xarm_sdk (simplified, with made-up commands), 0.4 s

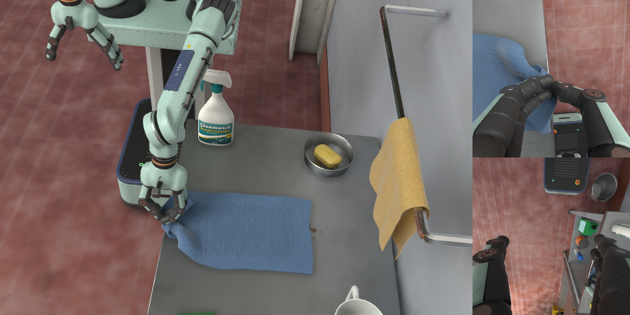R 519 -133 1148, 0 0 -100, 0 100 0, 152, tips 0 -92 177, 15 90 178, -15 90 178. L 848 128 924, 21 -3 -98, -1 -100 3, 0, tips 0 9 175, 15 -5 175, -15 -11 178. Camera 1563 322 2033, -64 -2 -77, -8 100 5
right.set_servo_cartesian([519.4, -133.2, 1148.3, 180.0, 0.0, 180.0])
right.set_gripper_position(850)
right.move_thumb(0.0, -91.8, 176.7)
right.move_index(15.2, 90.1, 178.2)
right.move_middle(-15.2, 90.1, 178.2)
left.set_servo_cartesian([848.1, 128.1, 923.6, 178.5, -11.9, -0.5])
left.set_gripper_position(0)
left.move_thumb(0.0, 9.4, 174.5)
left.move_index(15.2, -5.0, 175.5)
left.move_middle(-15.2, -10.6, 177.6)

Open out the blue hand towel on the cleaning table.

right.set_servo_cartesian([519.5, -133.5, 1148.1, 180.0, 0.0, 180.0])
left.set_servo_cartesian([848.2, 127.9, 923.3, 178.4, -11.9, -0.5])
left.set_gripper_position(120)
left.move_thumb(0.0, 27.6, 176.4)
left.move_index(15.2, -28.2, 178.1)
left.move_middle(-15.2, -27.9, 178.3)
